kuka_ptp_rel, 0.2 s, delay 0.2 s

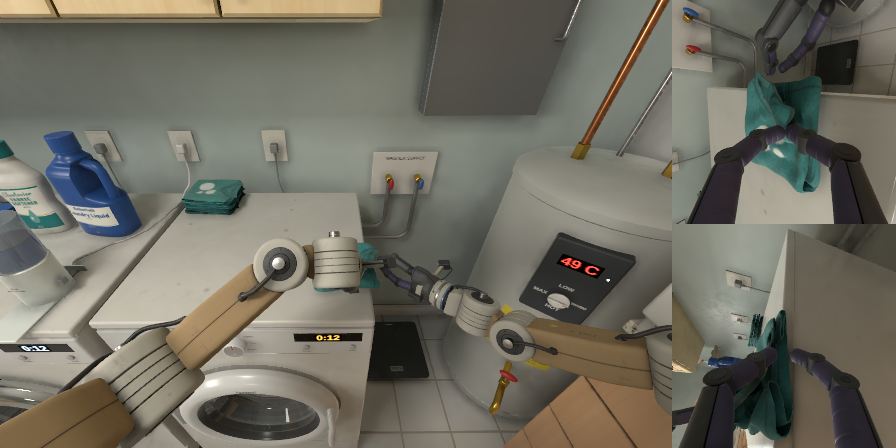R joints 57 37 -96 74 23 2 -122, 603 -152 6, 77 62 -17, 0 -27 -96, 13, tips 0 -15 146, 0 14 147. L joints 55 -11 -48 74 -40 -77 93, 541 -67 60, 66 -20 -72, -74 -6 -67, 0, tips 0 10 144, 0 -6 144. Torso joints 456. Base. Head -3 36. Camera 114 -7 492, 81 -4 -58, -5 -100 0

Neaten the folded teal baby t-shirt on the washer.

R: PTP_REL {A1 -0.14, A2 -0.19, A3 0.13, A4 -0.23, A5 0.11, A6 0.15, A7 0.18}
R: GRIP(13.0)
